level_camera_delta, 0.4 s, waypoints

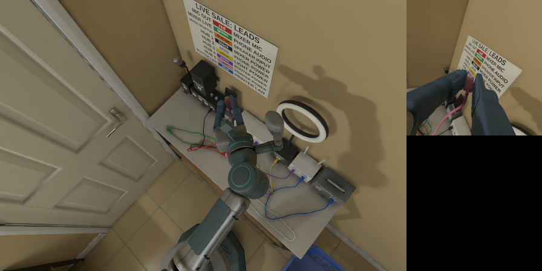R -5 614 347, -13 21 97, 98 -11 16, 15. Base. Camera 2046, -13 92 37, 99 14 0

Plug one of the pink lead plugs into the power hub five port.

R494505502499499501485
